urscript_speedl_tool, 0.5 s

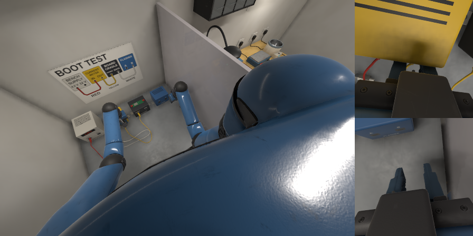R -28 722 529, -21 93 31, 83 0 56, 35. L -394 789 375, -7 99 10, 83 0 56, 26. Base. Camera 839, 0 89 46, 100 0 0

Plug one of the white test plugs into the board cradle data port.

speedl(in_tool([0.000, 0.000, 0.000, 0.00, 0.00, 0.00]), a=5) # right
rq_move(161) # right
speedl(in_tool([-0.014, -0.016, -0.091, 0.01, -0.01, -0.22]), a=5) # left
rq_move(161) # left
set_base([0.000, 0.000, 0.000])
